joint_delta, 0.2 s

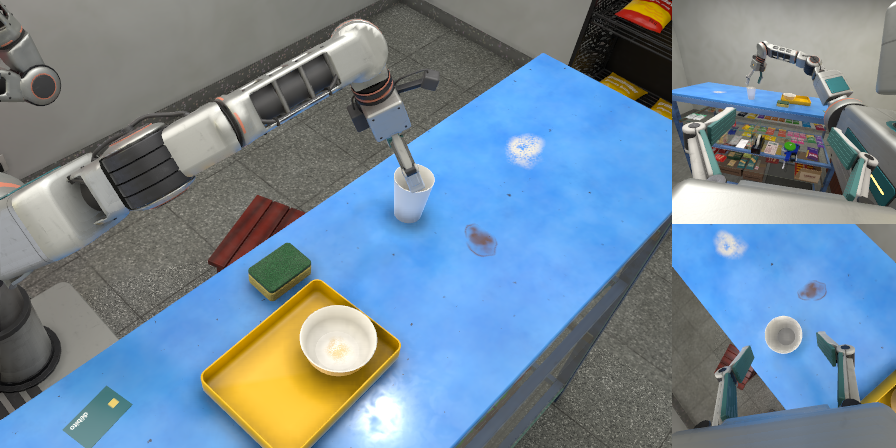R joints -35 138 27 55 -85 90 -3, 653 -627 141, 35 -19 -92, -49 -87 0, 106. L joints 58 -5 17 141 -141 143 -43, 326 96 236, 12 -99 -7, -99 -11 -10, 144. Torso joints 337. Camera -57 -1118 933, 49 44 -75, 71 -70 5

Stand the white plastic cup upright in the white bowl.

R476493505499505474512500 L500500499500500500500500
